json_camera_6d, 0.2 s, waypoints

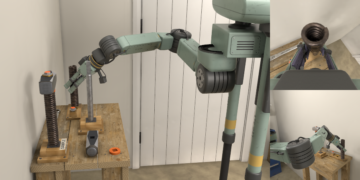R -259 -20 1356, -67 59 46, 34 -31 89, 33. Base. Camera 536, 0 -94 -33
{"arm": {"position": [-0.259, -0.020, 1.356], "rotation": [-0.662, -0.750, -0.007, 0.338, -0.307, 0.890], "gripper": 0.033}, "base": [0.000, 0.000, 0.000]}

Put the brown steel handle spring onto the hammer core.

{"arm": {"position": [-0.259, -0.022, 1.355], "rotation": [-0.663, -0.749, -0.009, 0.339, -0.311, 0.888], "gripper": 0.000}, "base": [0.000, 0.000, 0.000]}
